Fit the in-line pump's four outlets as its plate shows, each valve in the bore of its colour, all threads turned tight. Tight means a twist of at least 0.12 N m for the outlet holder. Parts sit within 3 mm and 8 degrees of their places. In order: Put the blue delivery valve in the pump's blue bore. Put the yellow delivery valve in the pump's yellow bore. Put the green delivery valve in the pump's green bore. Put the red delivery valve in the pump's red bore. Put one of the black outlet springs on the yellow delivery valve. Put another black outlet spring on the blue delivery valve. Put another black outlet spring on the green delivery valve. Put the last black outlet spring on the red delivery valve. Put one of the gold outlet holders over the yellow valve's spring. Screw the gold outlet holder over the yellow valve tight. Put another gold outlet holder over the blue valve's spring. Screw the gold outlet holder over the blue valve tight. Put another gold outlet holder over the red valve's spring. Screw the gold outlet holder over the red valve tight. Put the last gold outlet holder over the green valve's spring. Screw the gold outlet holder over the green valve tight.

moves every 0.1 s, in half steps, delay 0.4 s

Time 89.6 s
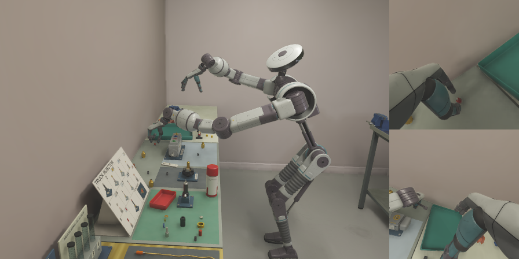C518 R500606832500600500405500531119t521486652i530630654m506630655e597590906 L431695793497600500600503493017t521468653i523416655m509446593e550646719

hold
hold
hold
L501500503t500499500i500503499
Lt500496501i500506500
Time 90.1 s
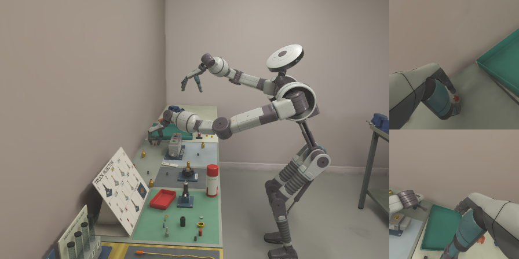C518 R500605832500600500405500531119t521486652i530630654m506630655e597590906 L431699792497600500600503493017t521468653i523416655m509446593e550647719

L501500503t500496500
Lt500495500i501505500
Lt500495500i501506500
Li501506500
Lt500496500i501505500
Lt500495500i501506500
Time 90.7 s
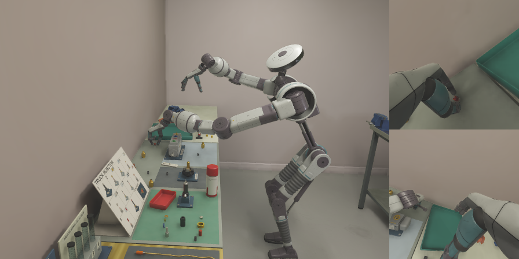C518 R500605832500600500405500531119t521486652i530630654m506630655e597590906 L431699793497600500600503493011t521464653i523421655m509446593e550647720

Lt500495500i501506500
Lt500498499i500502499
Lt500495498i500505498m500500499
Lt501491497i501508497m500501496
Lt501490497i501509496
